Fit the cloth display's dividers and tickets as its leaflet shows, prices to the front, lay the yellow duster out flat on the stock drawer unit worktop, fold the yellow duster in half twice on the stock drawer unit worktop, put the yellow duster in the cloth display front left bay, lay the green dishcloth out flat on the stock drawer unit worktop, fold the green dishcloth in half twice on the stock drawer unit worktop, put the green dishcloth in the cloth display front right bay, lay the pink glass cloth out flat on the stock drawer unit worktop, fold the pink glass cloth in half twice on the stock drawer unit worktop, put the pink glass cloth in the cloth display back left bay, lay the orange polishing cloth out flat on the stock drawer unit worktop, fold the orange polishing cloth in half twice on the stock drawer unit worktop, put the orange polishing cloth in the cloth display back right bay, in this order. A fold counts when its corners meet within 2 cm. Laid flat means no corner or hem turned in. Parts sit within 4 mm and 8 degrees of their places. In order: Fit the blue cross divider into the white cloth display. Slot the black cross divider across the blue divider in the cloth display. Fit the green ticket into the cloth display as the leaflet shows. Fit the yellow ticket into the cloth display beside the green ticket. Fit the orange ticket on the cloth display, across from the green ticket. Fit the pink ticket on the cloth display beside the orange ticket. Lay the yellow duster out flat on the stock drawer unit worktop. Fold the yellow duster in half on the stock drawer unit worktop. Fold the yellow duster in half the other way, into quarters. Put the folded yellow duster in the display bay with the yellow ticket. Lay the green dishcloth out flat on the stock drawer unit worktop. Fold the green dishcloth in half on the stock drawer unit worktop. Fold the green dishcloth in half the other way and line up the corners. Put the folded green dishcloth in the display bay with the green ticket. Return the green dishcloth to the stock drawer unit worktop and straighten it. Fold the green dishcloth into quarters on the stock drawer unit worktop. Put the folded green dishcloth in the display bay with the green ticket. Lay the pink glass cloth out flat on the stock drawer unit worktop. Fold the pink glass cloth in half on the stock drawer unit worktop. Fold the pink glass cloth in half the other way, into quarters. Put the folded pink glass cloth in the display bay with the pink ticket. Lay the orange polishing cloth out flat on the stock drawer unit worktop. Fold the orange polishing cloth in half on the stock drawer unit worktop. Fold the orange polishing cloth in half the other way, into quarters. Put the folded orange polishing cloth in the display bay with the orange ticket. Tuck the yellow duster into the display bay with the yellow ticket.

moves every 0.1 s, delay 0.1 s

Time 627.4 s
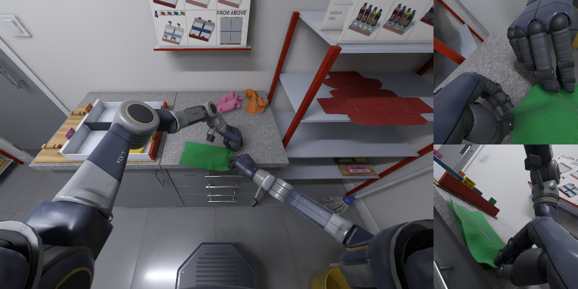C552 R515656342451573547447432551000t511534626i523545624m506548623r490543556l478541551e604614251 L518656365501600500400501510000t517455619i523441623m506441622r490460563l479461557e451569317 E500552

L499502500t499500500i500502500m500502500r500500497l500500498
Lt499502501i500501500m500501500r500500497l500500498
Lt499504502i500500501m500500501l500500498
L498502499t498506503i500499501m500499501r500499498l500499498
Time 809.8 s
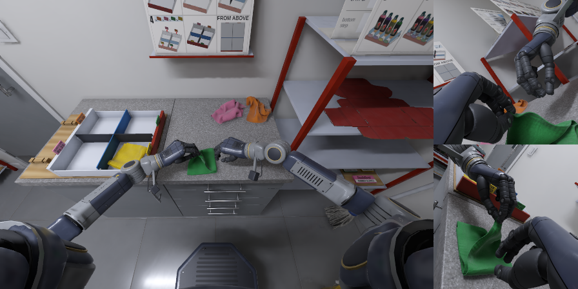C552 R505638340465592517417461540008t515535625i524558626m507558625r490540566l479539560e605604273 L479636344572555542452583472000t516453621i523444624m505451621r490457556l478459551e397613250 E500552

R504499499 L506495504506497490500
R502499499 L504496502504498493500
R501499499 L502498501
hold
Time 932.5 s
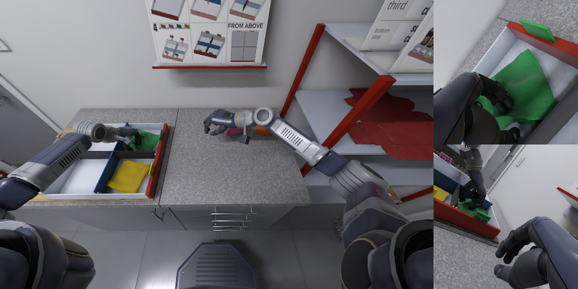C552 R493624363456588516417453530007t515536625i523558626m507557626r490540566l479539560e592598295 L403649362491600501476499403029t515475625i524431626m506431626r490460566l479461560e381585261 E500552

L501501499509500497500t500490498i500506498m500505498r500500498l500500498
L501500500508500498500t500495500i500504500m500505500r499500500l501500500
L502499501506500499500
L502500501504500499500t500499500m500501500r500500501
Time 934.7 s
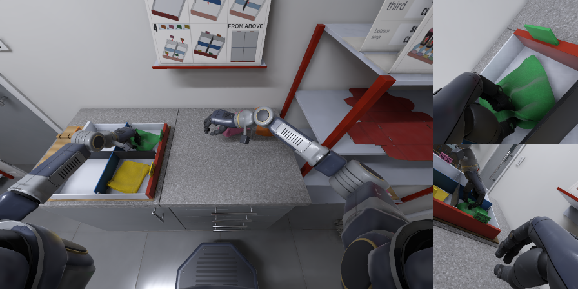C552 R493624363456588516417453530007t515536625i523558626m507557626r490540566l479539560e592598295 L404649365494599512476511403001t516460623i523444624m507443624r490459561l479460555e382590258 E500552

Lr500499497l500500498
Ll500499498
Li499507497m500507497r499499498l500499498
Lr499499498
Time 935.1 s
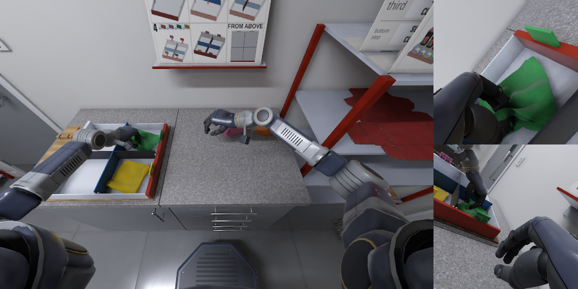C552 R493624363456588516417453530007t515536625i523558626m507557626r490540566l479539560e592598295 L404649365494599512476511403000t516459623i523445624m506444624r490458557l478459552e382590259 E500552

Lt501485494
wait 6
L500500499
hold
hold
L501493500499499499500
L501486501
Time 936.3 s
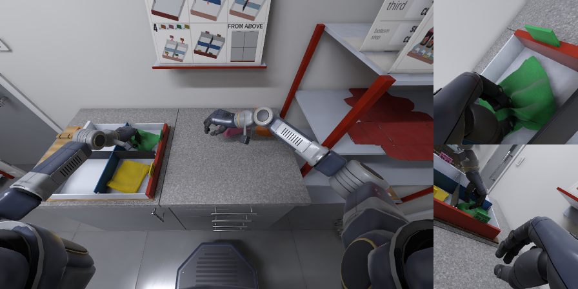C552 R493624363456588516417453530007t515536625i523558626m507557626r490540566l479539560e592598295 L404649365494599512476511403000t516459623i524445624m506444624r490457556l478459551e382590259 E500552

L502479503499499499500
L502475503498498499500e496484509
L503472503498498499500e496482509
L503471503498498499500e497484509
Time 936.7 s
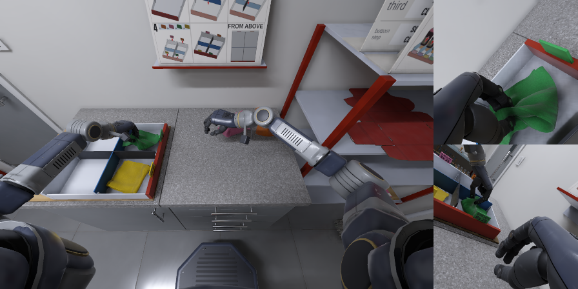C552 R493624363456588516417453530007t515536625i523558626m507557626r490540566l479539560e592598295 L405638367496599509479508403000t516459623i524445624m506444624r490457556l478459551e380584261 E500552

L502472503498498499500e497485509
L502472503498498499500e498485509
L503472502498498499500e499485508
L503472501499497499500e499484507
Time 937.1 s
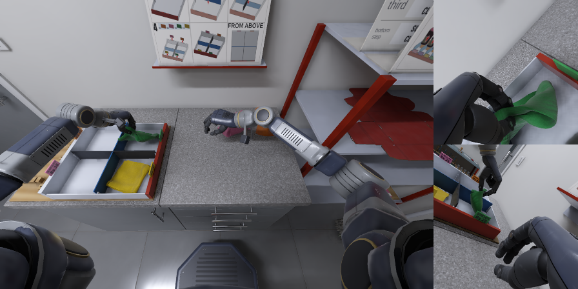C552 R493624363456588516417453530007t515536625i523558626m507557626r490540566l479539560e592598295 L405626368497600506483506402000t516459623i524445624m506444624r490457556l478459551e379577264 E500552

L503473500499497498500e498485506
L503472499499497498500
L503472499499497499500
L502472499499497499500
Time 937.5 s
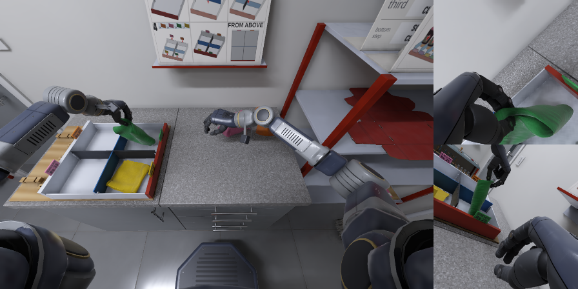C552 R493624363456588516417453530007t515536625i523558626m507557626r490540566l479539560e592598295 L406614369499600505488505401000t516459623i524445624m506444624r490457556l478459551e378570266 E500552

L502473498499497499500
L503473497500497499500
L504472496500497500500e499483501
L503473495499497500500e499481501
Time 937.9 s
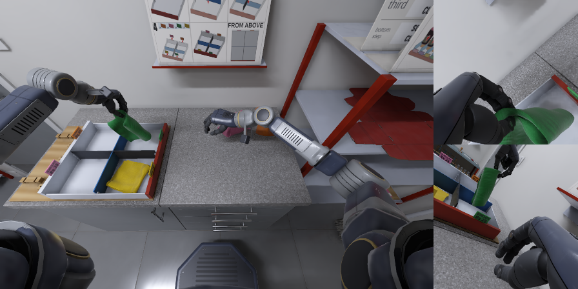C552 R493624363456588516417453530007t515536625i523558626m507557626r490540566l479539560e592598295 L407602368500600504492504400000t516459623i524445624m506444624r490457556l478459551e378564266 E500552

L502473495500497500500e500483501
L502474495500497500500
L502479496
L503486496500499500500
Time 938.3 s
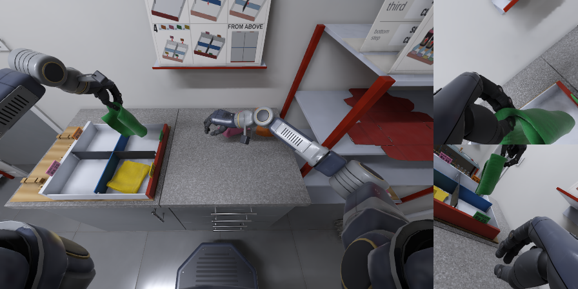C552 R493625363456588516417453530007t515536625i523558626m507557626r490540566l479539560e592598295 L408593366500600504496504400000t516459623i524445624m506444624r490457556l478459551e377558266 E500552

L502492498
hold
hold
hold
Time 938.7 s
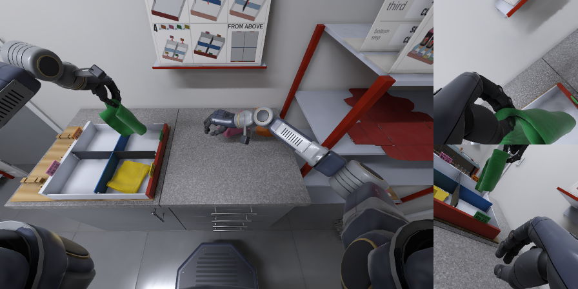C552 R493624363456588516417453530007t515536625i523558626m507557626r490540566l479539560e592598295 L408591366500600504497504400000t516459623i524445624m506444624r490457556l478459551e378557266 E500552

hold
hold
hold
hold
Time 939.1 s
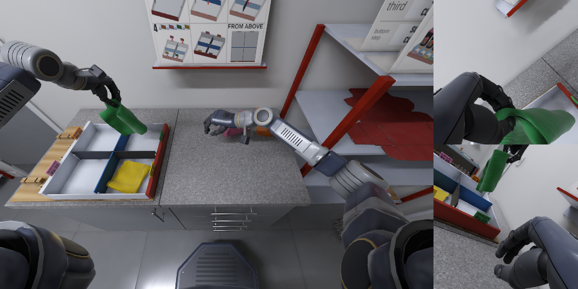C552 R493624363456588516417453530007t515536625i523558626m507557626r490540566l479539560e592598295 L408591366500600504497504400000t516459623i524445624m506444624r490457556l478459551e378557266 E500552

hold
hold
hold
hold
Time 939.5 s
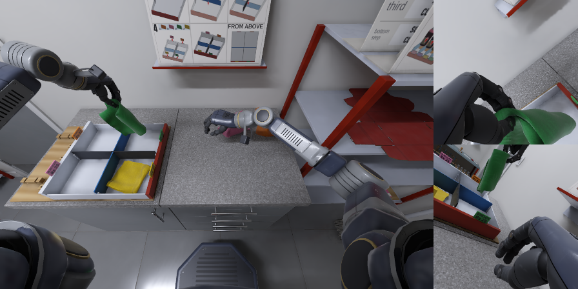C552 R493624363456588516417453530007t515536625i523558626m507557626r490540566l479539560e592598295 L408591366500600504497504400000t516459623i524445624m506444624r490457556l478459551e378557266 E500552

hold
hold
hold
hold
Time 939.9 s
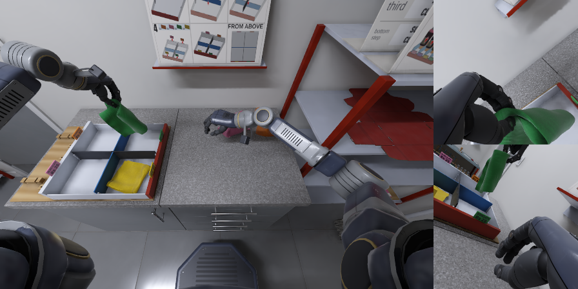C552 R493624363456588516417453530007t515536625i523558626m507557626r490540566l479539560e592598295 L408591366500600504497504400000t516459623i524445624m506444624r490457556l478459551e378557266 E500552

R506500497 L508499495
R512500496500501500500 L517498492499500499500
R517500494500502499500 L526497489499500498500e501495502
R520500493499502499500e513499490 L532497488499500498500
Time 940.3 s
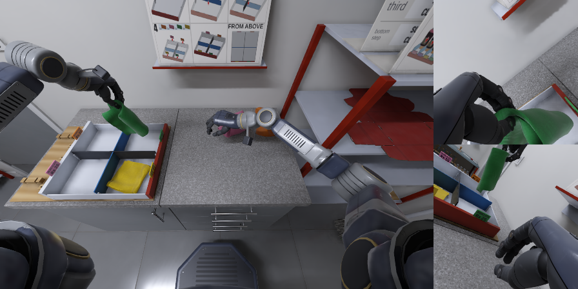C552 R497624362457589516417454531007t515536625i523558626m507557626r490540566l479539560e595599292 L415590363502600503497503400000t516459623i524445624m506444624r490457556l478459551e378555266 E500552

R522501493499502499500e513499488 L534498487499500498500
R522501493500502499500e512500487 L535498487498500497500
R521501493500503499500 L534498487498500497500
R521501494499503499500 L534497487499500498500
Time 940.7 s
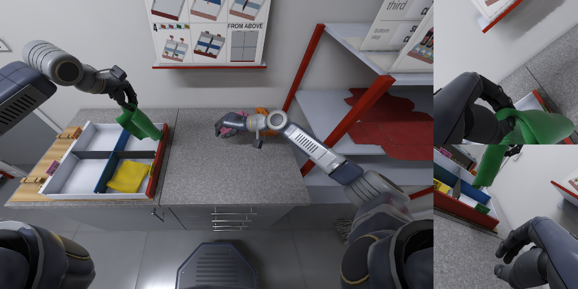C552 R505625360458589517418455534007t515536625i523558626m507557626r490540566l479539560e599599288 L427590359505600501497501400000t516459623i524445624m506444624r490457556l478459551e378554268 E500552

R520502493499502499500 L532501484498500497500
R518502492499502499500 L531504482498499497500
R516502490500502499500 L530505481498499497500
R516502490500502499500 L529505480498499497500e504497508
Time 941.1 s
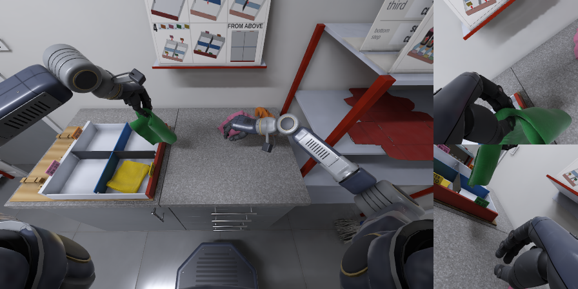C552 R515626357460590518418456538007t515536625i523558626m507557626r490540566l479539560e605600279 L443591351510600498498499400000t516459623i524445624m506444624r490457556l478459551e380553273 E500552

R516502491499502499500 L529506480497499496500e504496508
R516501491499502499500e509497489 L530506481497499496500
R516502491499502498500 L530506481498499497500
R516502491500502498500 L529506480498499497500
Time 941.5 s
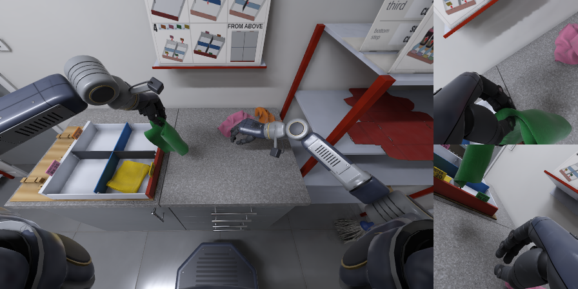C552 R521627354462591518419458541007t515536625i523558626m507557626r490540566l479539560e608600275 L455594344515599495499495400000t516459623i524445624m506444624r490457556l478459551e381552275 E500552

R515504491500502499500 L526509478497498496500
R513505490499502499500 L523513477497498496500
R511506490499502498500 L520517476498498496500
R509507491499502498500 L517517476498498496500e503508505
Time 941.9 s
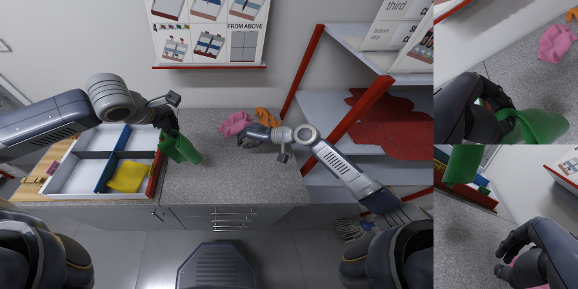C552 R528630349465592519419460544007t515536625i523558626m507557626r490540566l479539560e611601267 L467600334521597492502491400000t516459623i524445624m506444624r490457556l478459551e384555281 E500552

R507506493 L513514481498498496500e502505503
R505503495499501499500 L510509486e502505504
R503501497 L505504492e501503503
L501501497500500500500
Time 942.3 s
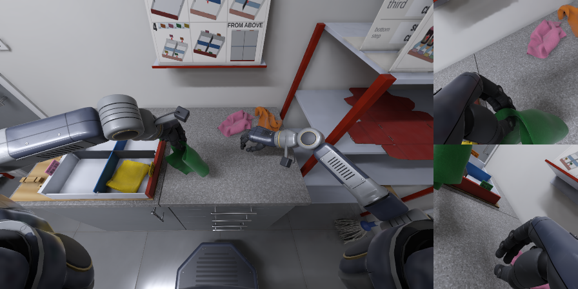C552 R530631348467593518420462546007t515536625i523558626m507557626r490540566l479539560e612601265 L472604328524597491504490401000t516459623i524445624m506444624r490457556l478459551e384556282 E500552

hold
hold
hold
hold
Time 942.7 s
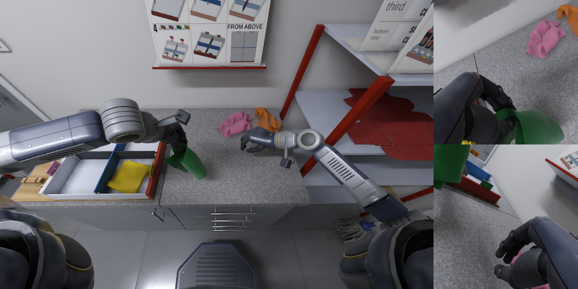C552 R530632348467593518420462546007t515536625i523558626m507557626r490540566l479539560e612601264 L472605328525596491504490401000t516459623i524445624m506444624r490457556l478459551e385557282 E500552

hold
L499499499
hold
hold
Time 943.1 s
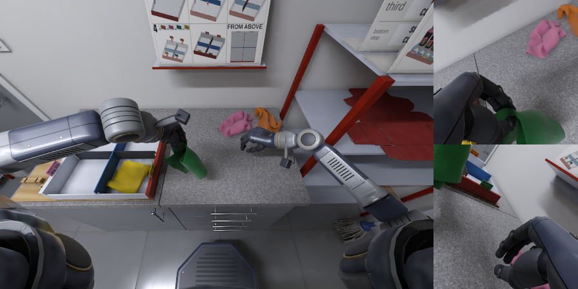C552 R530632348467593518420462546007t515536625i523558626m507557626r490540566l479539560e612601264 L471605328524597491504490401000t516459623i524445624m506444624r490457556l478459551e384557282 E500552

hold
hold
hold
B498499500
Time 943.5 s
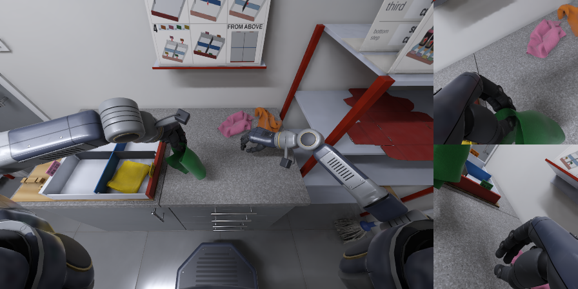C552 R530632348467593518420462546007t515536625i523558626m507557626r490540566l479539560e612601264 L471605328525597491504490401000t516459623i524445624m506444624r490457556l478459551e384557282 E500552

B489496500
B474491500
B461486499
B454483499
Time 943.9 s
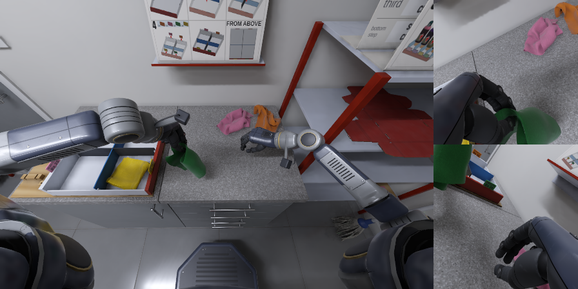C553 R531632346467593518419463546007t515536625i523558626m507557626r490540566l479539560e613601261 L472605326525596490504489401000t516459623i524445624m506444624r490457556l478459551e385557279 E500552

B453483499
B459485500
B472489500
B488495500
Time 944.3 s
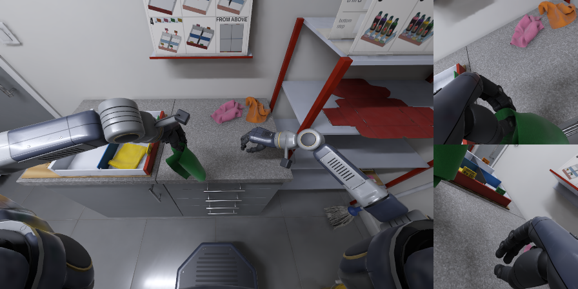C552 R530632349467592519420462546007t515536625i523558626m507557626r490540566l479539560e611601267 L471604329524597492504490401000t516459623i524445624m506444624r490457556l478459551e383557285 E500552

hold
hold
hold
hold
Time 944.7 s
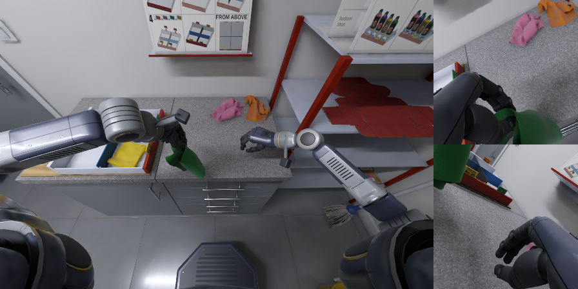C553 R531633347467593518419463546007t515536625i523558626m507557626r490540566l479539560e612601263 L472605328525596490504489401000t516459623i524445624m506444624r490457556l478459551e385557281 E500552

hold
R501498497
hold
hold
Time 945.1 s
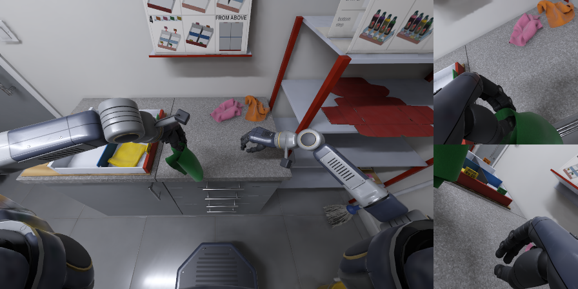C552 R530632348467593518420462546007t515536625i523558626m507557626r490540566l479539560e612601265 L471604328524597491504490401000t516459623i524445624m506444624r490457556l478459551e384557282 E500552

hold
hold
hold
hold
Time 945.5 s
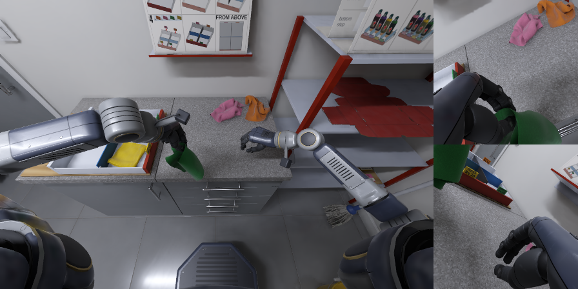C552 R530632348467593518420462546007t515536625i523558626m507557626r490540566l479539560e612601264 L472605328525596491504490401000t516459623i524445624m506444624r490457556l478459551e384557282 E500552

hold
hold
hold
hold
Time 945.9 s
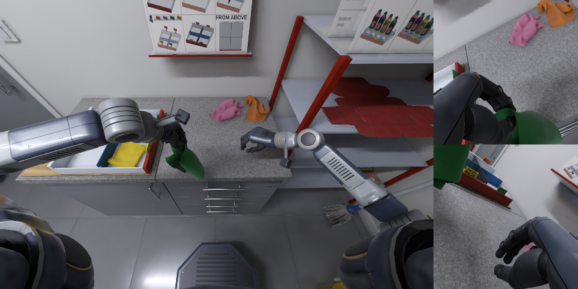C552 R530632348467593518420462546007t515536625i523558626m507557626r490540566l479539560e612601264 L471605328525597491504490401000t516459623i524445624m506444624r490457556l478459551e384557282 E500552

hold
hold
hold
hold
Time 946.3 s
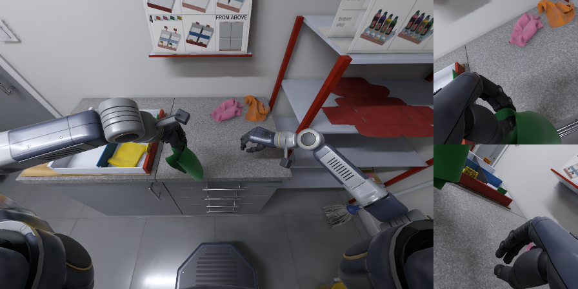C552 R530632348467593518420462546007t515536625i523558626m507557626r490540566l479539560e612601264 L471605328525597491504490401000t516459623i524445624m506444624r490457556l478459551e384557282 E500552

hold
hold
hold
hold
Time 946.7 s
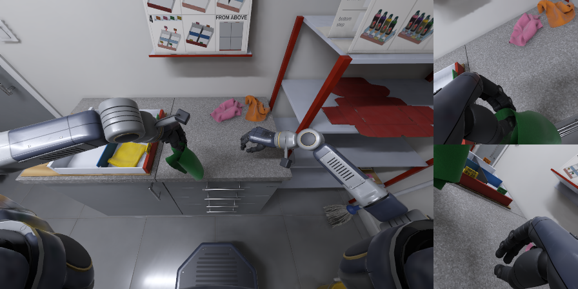C552 R530632348467593518420462546007t515536625i523558626m507557626r490540566l479539560e612601264 L471605328525597491504490401000t516459623i524445624m506444624r490457556l478459551e384557282 E500552

hold
hold
L500504496499499500500
L500509494498498501500
L500514491497498501500
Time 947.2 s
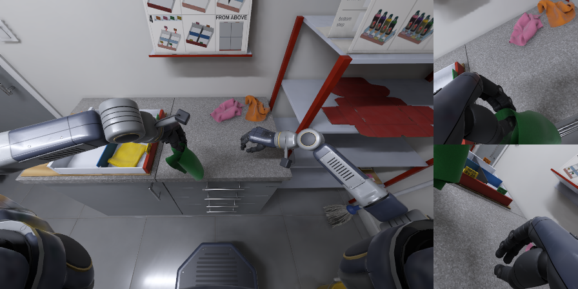C552 R530632348467593518420462546007t515536625i523558626m507557626r490540566l479539560e612601264 L471606327524596490505488401000t516459623i524445624m506444624r490457556l478459551e385558282 E500552

L500518489497497501500
L500520488497496502500
L500520489496497502500
L500520493497497501500e505506505
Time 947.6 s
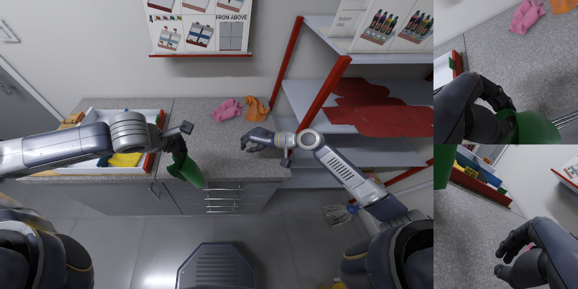C552 R530632348467593518420462546007t515536625i523558626m507557626r490540566l479539560e612601264 L471613323523596487509485402000t516459623i524445624m506444624r490457556l478459551e385561283 E500552

L500521497498497501500e504506505
L500522498498497502500
L500522499498497502500
L500521500499497501500
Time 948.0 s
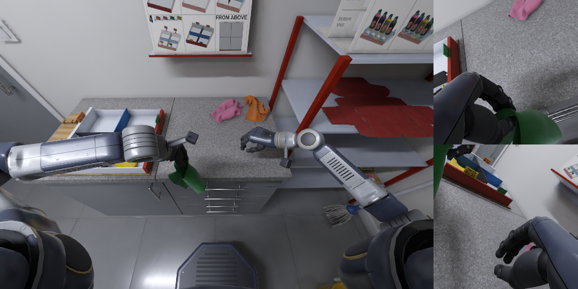C552 R530632348467593518420462546007t515536625i523558626m507557626r490540566l479539560e612601264 L472624321521596483515480403000t516459623i524445624m506444624r490457556l478459551e388565286 E500552

L500520502499497501500
L500519507498498502500
L500518511498499502500e508505508
L500518512498499501500e507504507
